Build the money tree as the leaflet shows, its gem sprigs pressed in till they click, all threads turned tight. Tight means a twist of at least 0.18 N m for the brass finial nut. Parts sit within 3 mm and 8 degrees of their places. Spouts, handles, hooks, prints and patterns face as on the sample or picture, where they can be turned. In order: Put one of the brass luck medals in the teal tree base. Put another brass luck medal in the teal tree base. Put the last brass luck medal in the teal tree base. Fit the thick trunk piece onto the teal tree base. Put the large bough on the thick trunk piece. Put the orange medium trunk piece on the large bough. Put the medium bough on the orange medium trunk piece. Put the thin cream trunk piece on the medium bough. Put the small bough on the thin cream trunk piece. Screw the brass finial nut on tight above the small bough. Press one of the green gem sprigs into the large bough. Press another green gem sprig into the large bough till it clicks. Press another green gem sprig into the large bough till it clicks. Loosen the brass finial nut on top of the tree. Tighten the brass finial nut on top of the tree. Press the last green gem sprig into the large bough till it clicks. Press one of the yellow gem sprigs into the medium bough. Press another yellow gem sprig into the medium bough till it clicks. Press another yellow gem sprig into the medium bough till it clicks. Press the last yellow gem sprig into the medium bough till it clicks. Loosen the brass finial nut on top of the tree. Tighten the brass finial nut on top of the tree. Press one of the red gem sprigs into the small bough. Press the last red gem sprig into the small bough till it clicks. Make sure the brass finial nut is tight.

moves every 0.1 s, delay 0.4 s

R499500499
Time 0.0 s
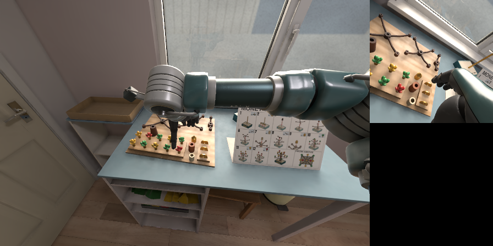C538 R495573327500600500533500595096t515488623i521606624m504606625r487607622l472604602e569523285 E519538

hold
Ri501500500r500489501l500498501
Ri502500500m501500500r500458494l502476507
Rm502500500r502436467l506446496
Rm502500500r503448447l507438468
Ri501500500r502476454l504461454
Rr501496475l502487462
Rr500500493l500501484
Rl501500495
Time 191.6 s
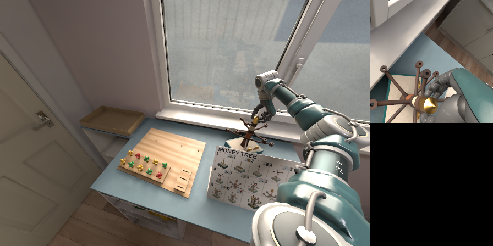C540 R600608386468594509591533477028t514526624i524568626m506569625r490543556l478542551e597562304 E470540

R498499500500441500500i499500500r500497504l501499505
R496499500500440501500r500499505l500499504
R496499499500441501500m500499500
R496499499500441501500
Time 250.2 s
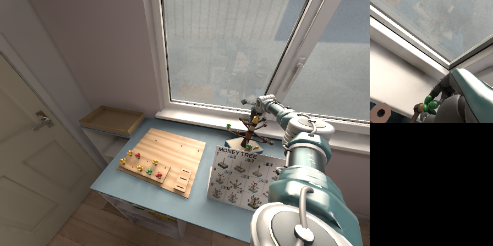C540 R612633415501600499538500592012t515527624i516564625m506544570r490541562l479539556e589569311 E470540

R498506496t506541479i508459475m500500497l500501498
R498507496t507539480r500501498l500501498
R498506496500501500500t505532483i508462477m500501498r500501498
R499502494500503500500l500501499
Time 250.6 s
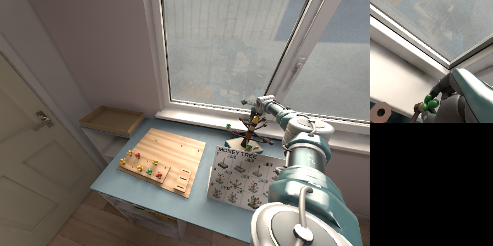C540 R613634415502600499538500592008t514531623i516563625m506544567r490541559l479540554e588569311 E470540

R500501493499504500500
R500500493499504500500
R501500493499504500500
R502500492499504500500e495499505
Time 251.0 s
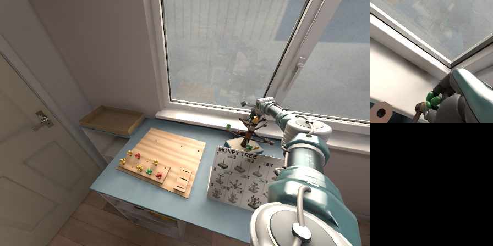C540 R613637415502600500540499592000t515536622i516559624m506544564r490542557l478541552e588570311 E470540

R501500492499504499500
R501500493499503500500
hold
hold
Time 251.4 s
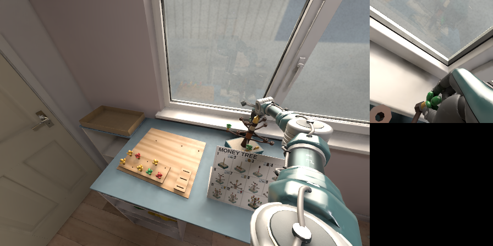C540 R614637414501600500545499589001t516536622i516559624m506545563r490542556l478542551e589570311 E470540

R498500495t503525488i506471485r500501500
R496499497t501509497i502489496
R496499497t500499500i500501500r500499500
R496498497r500499500
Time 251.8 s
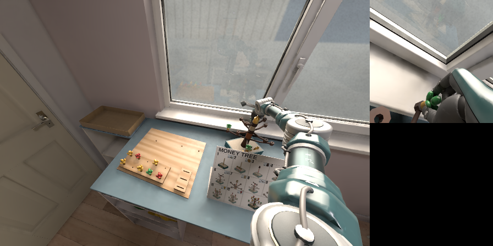C540 R614637414501600500548499588001t517536622i516559624m506545563r490542556l478542551e589569311 E470540

R496498498t500499500i500501500
R496497498t500498500i500501500
R497496498500499500500t499493500i500506500m500500502r500500501l500499501
R498494497500498500500t499487501i500512501m500499505r500498503l500498504
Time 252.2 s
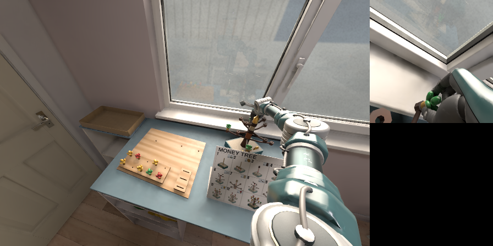C540 R613637415501600499548500588003t517535622i516561624m506545563r490542556l478542551e588569312 E470540

R498491497500497500500i499511501m500500506r500499506l500499503
R499487497501497501500t499494502i499505501m500500506l501499506
R499484497501497501500t499498501m500500506r500500503
R499483496m500499505r500500502l501499504
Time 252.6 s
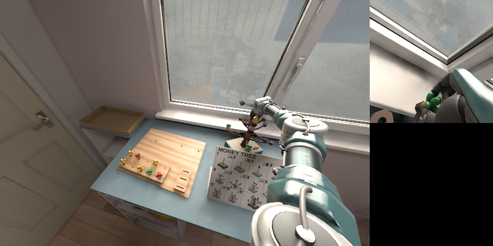C540 R613637415501600499547500588010t516530623i516565624m506545564r490542557l478541552e587569313 E470540

R498486497500499501500m500500502r500500502l500500502
R498490497m500500501
R499494497m500500501r500500502l500500501
R499497497r500500502
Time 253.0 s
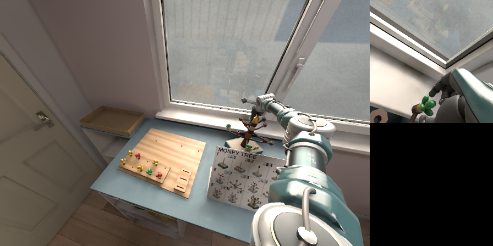C540 R613631415501600500543500590022t515521624i515573625m506544572r490540562l479539558e589568311 E470540

hold
hold
R499500497t500505500i500495500
R499502497t500511500i500489500
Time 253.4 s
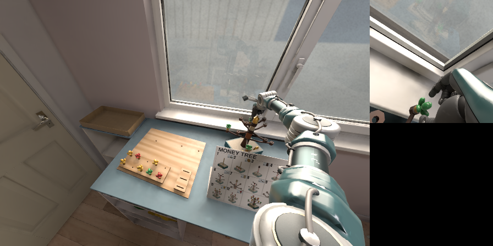C540 R613628415500600500542500591022t515521624i515572625m506544574r491540565l479539559e590566311 E470540

R498504497t500505499i500495499
R498505497t502519495i503481495m500500498r500500498l500500498
R499504497t500501500i500497500m499500500r499500500l501500500
R499504497t499500501m500500501
R498505496t500506499i500494498m500501500l501500500
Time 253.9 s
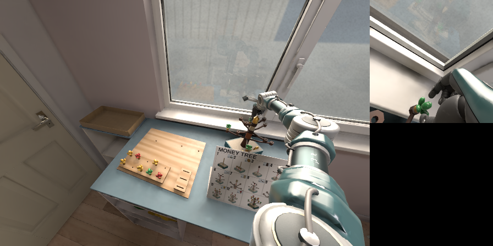C540 R613629415500600500542500591016t515525624i515568626m506543574r490540566l479539560e589567311 E470540

R498505497t503526490i505475489m500500497r500500497l500500498
R499506497t505534484i507466482
R498508496t504531485i506468484m500500497l501500497
R498510496t504529487i506471486m500500497r500500497
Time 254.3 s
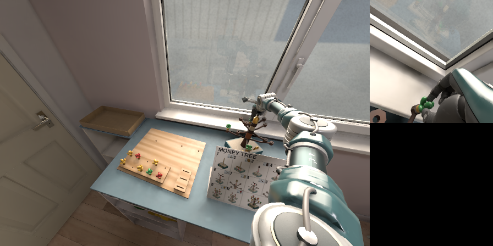C540 R613631415500600500543500591006t515532624i516561625m506543574r490540565l479539559e589568312 E470540

R499512497t503525489i505474488m500500497l501501498
R499514497t503522491i504476490m500500497r500500497l500500498
R499515497t503519493i504479492m500500497r500500497l500500498
R499517496t502517494i503481493m500500497l500500498
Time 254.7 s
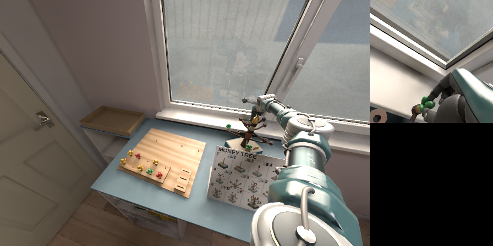C540 R613632416500600501543500590003t515534623i516560625m506544571r490540563l479539557e589568312 E470540

R499520497t502515495i503482494m500500497r500501497l500501498
R500501501500500500500i502483493m500500497l500501498
Ri503482493
Rm500501498r500501499l500501499
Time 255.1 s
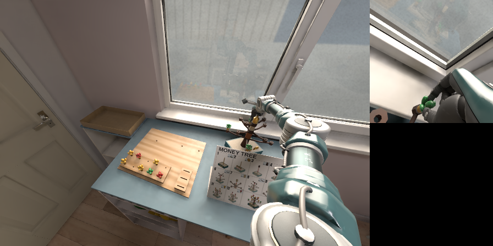C540 R614633417499600502543499590003t515535623i516561625m506544568r490540560l479539554e588570314 E470540

Rt501520493l500501499
hold
Ri502483494r499502499
Rt502522492i503480492
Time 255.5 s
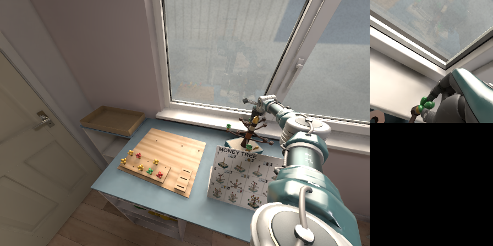C540 R614632417499600503543498590004t516532624i517558624m506544564r490541557l478541552e588569313 E470540

R500503497t504535484i506469483m500500501r500501500
R501503497t504538481i507466480
R503504496t504537482i507467481m500500501
R503504496499501499500t504535483i506469482m500500499
R504505495t503533485i505470484
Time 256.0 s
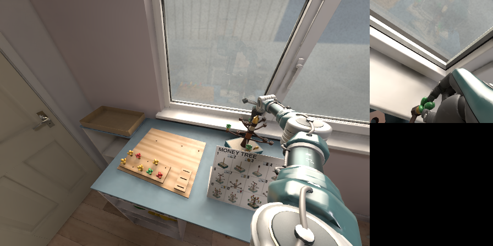C540 R614632417499600502543498590005t515532624i516558624m506545563r490543556l478542551e588569313 E470540

R505506494499501499500t503531486i505472485
R506506494t502529488i504474487
R506506494t502528488i504475487
R506507494t502527489i504475488
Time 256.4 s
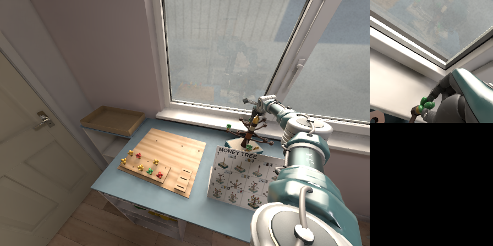C540 R614632417499600503544498590004t516532624i517558624m506545563r490543556l478542551e589569313 E470540

Ri503476488
hold
hold
R505509494
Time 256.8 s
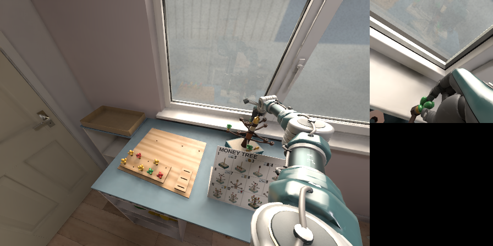C540 R615632416498600503544498590004t517532624i517558624m506545562r490543556l478542551e590569312 E470540

R505511494t500528488i502474487
R504513494
R504515495t501530487i503472486
R505517495
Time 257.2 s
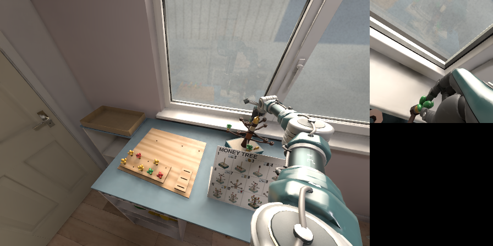C540 R616632416498600503544498590004t519533624i519558625m506545562r490543556l478542551e590569312 E470540

R505518494t501530487
hold
hold
R506515494
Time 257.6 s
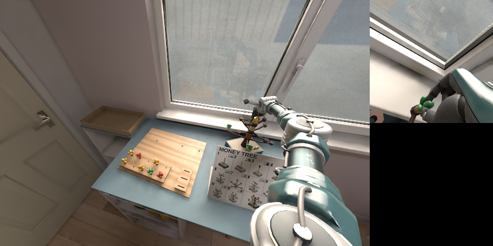C540 R616633417498600504544497590004t518533623i517559625m506545562r490543556l478542551e590570313 E470540

R506511494
R506509494497501499500
R505506494t501529488i504473487
R505504494
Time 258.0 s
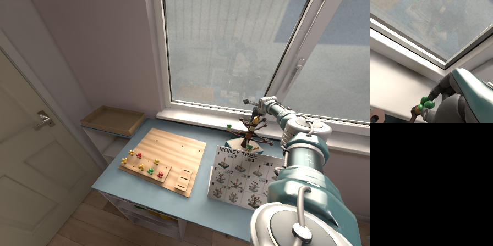C540 R616633417498600505544497590004t517533623i516559625m506545562r490543556l478542551e590570314 E470540

R505502495
R504501495
R504500495t500527488i503475487
hold
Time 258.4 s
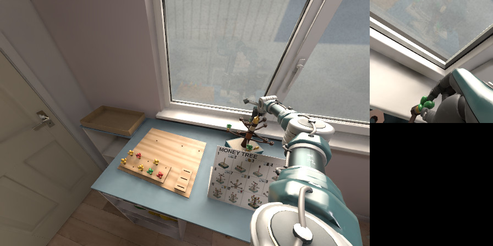C540 R615632416498600503544498590004t518533623i517559625m506545562r490543556l478542551e590569312 E470540

Rt500526489i503476488
hold
Rt500527489
Rt500526490
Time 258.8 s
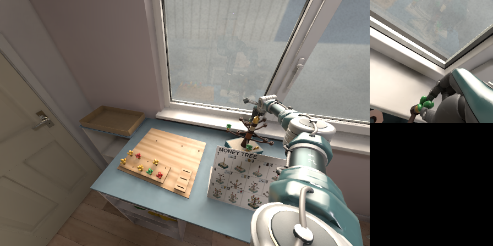C540 R615632416498600503544498590004t519533624i518559625m506545562r490543556l478542551e590569311 E470540

R502498495t499517494i502485494m500500502r500499502l500499501
R500498496t498498499i500504499m500499507r500497504l500499503
R499497497t497485501i499517501m500498508r500498508l501497506
R498496497t497482501i499519501m500499506r500499507l501498507
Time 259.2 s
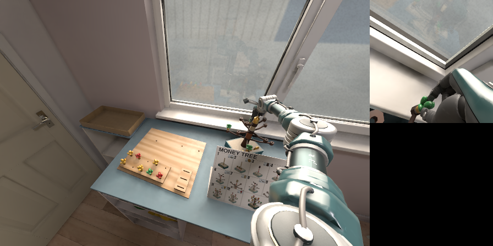C540 R614632415498600503544499590004t518533624i516559625m506545562r490543556l478542551e590569311 E470540

R497497497t496482501i499517501
R497496497t498491500i500506500m500501504r500500502
R497487497t499499500i500501500m500500504r500500501
R497477497500502500500t500502500i500499500r500500501
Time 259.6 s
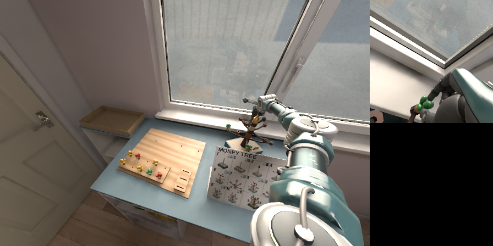C540 R614632415499600502544499590014t518526624i516568625m506543569r490540562l478539555e590568311 E470540

R496469493499508502500i500499500
R495467489497514504500
R494468486497517505500
R492472484497518505500
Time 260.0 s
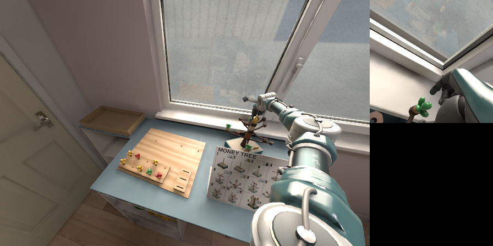C540 R613628415499600502545499589031t515514624i515578625m506543574r490540565l479539559e590567310 E470540

R492476482496518505500
R492477481496517505500
R491478481496517506500
R491479480496517506500
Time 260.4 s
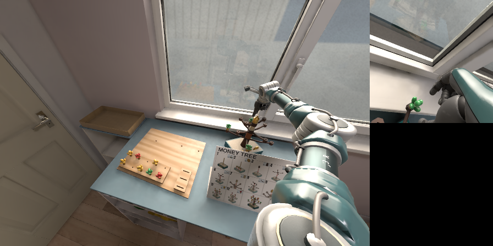C540 R611615411493600499562505578029t515516624i515578625m506543574r490540566l479539559e593563308 E470540

R491480480496517505500
R491480479497518505500
R491481478496518505500
R490481478496517505500
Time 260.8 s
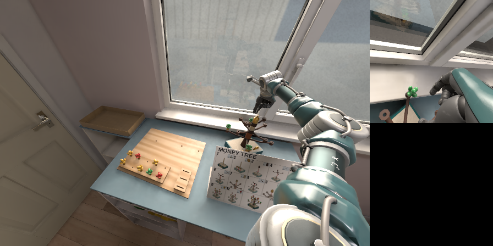C540 R608606405485599496578514561029t515516624i515578625m506543574r490540566l479539559e595560306 E470540

R489483476496517505500
R489487474496516505500
R491499478497514505500
R493511485498510504500
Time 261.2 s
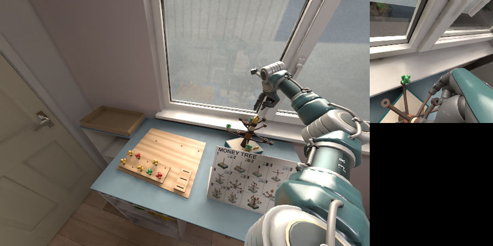C540 R604597395476597496591524535029t515516624i515578625m506543574r490540566l479539559e596559305 E470540

R497511492498505502500
hold
R499500498500500500500
hold
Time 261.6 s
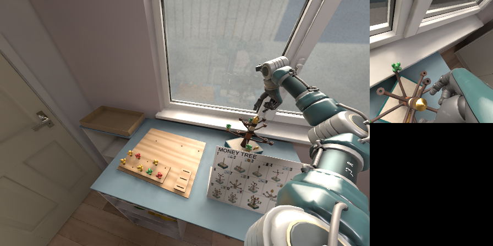C540 R600593387469595498594531514029t515516624i515578625m506543574r490540566l479539559e599558302 E470540

hold
R499499498
hold
R499499500
